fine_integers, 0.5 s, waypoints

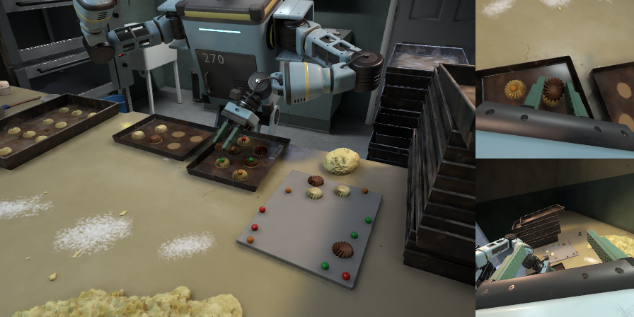R 470 -76 513, 27 96 -7, 96 -27 6, 110. L 488 191 83, 66 -30 -69, -42 -91 -1, 36. Base. Camera 1246 623 546, -77 -39 -51, -44 90 -1
47007,-7622,51290,-14487,-11624,-14117,11000,48814,19110,8250,26870,-5940,11507,3584,0,0,0

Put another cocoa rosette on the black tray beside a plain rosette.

47008,-7630,51283,-14486,-11624,-14118,11000,40083,678,7748,24258,-10407,10464,3487,4,0,0
